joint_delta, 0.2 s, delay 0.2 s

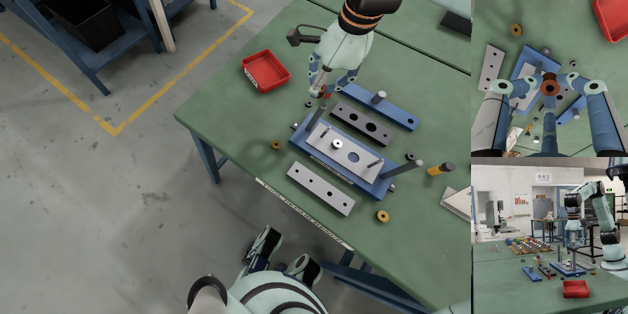R joints -38 14 85 -7 73 39, 392 289 164, 0 -1 -100, 100 1 0, 23, tips 0 -19 146, 16 10 146, -18 11 145. Torso joints 160. Base. Camera 25 244 534, 28 23 -93, 62 -78 0

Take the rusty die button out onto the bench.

R471588500494413542485t500512494i484490492m514491493 B500500500
